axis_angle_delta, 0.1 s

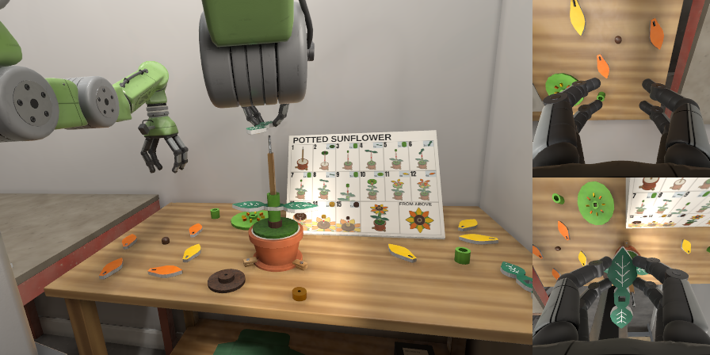R 599 16 332, 0 0 -100, 18 -98 0, 28, tips 18 -20 147, 18 24 146, -18 25 146, -18 -23 146. L 578 342 208, 0 -1 -100, -13 99 -1, 58, tips 19 37 147, 18 -37 146, -18 -37 146, -18 37 146. Base. Camera -149 -307 402, 88 40 -26, 39 -92 -7

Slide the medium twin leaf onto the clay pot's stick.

right position: -1.9 -1.5 -0.1; rotation: -0.12 0.08 0.99 0.8; gripper: 1.3; thumb: 0.0 1.0 -0.3; index: 0.1 -1.3 -0.4; middle: 0.1 -1.4 -0.4; ring: 0.1 1.2 -0.4
left position: 0.0 0.0 0.1; rotation: 0.90 -0.43 0.03 0.1; gripper: 5.9; thumb: 0.0 0.0 0.0; index: 0.0 0.0 0.0; middle: 0.0 0.0 0.0; ring: 0.0 0.0 0.0
base: 0.0 0.0 0.0
